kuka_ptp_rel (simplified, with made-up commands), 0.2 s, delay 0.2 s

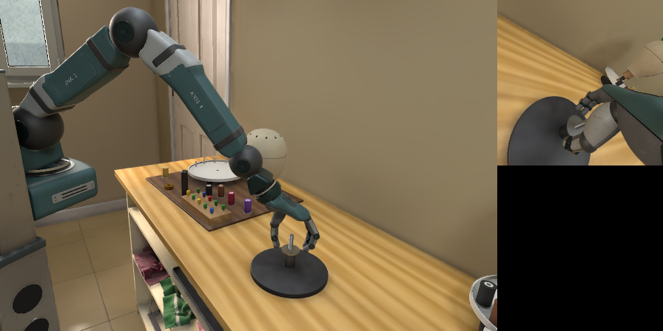R joints 72 45 98 -1 -2, 266 -590 876, -2 -2 -100, 34 -94 2, 55, tips 15 12 124, 24 82 125, 7 82 125. Torso joints 647. Camera -417 -800 1308, 85 42 -32, 45 -89 3

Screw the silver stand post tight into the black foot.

PTP_REL {A1 -0.08, A2 0.24, A3 -0.26, A4 0.29, A5 -5.36}
GRIP(55.3)
